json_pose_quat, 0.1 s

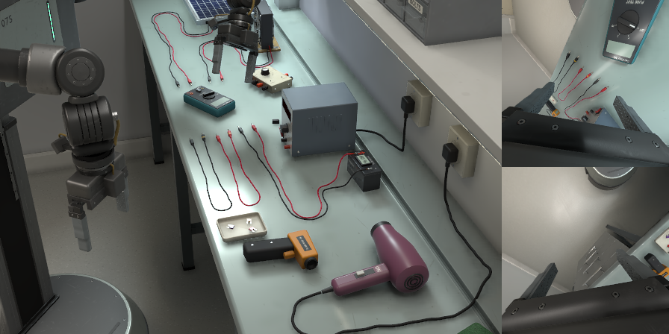R 564 -386 230, 0 0 -100, 0 100 0, 110. L 445 387 137, 9 -59 -81, 41 76 -51, 110. Camera 1246 -1244 1051, -35 76 -55, 91 41 -2
{"right": {"position": [0.564, -0.386, 0.230], "rotation": [0.000, 0.000, -1.000, 0.000], "gripper": 0.110}, "left": {"position": [0.445, 0.387, 0.137], "rotation": [0.107, 0.183, 0.932, -0.293], "gripper": 0.110}}

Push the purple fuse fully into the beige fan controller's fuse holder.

{"left": {"position": [0.463, 0.363, 0.132], "rotation": [0.097, 0.270, 0.920, -0.265]}}
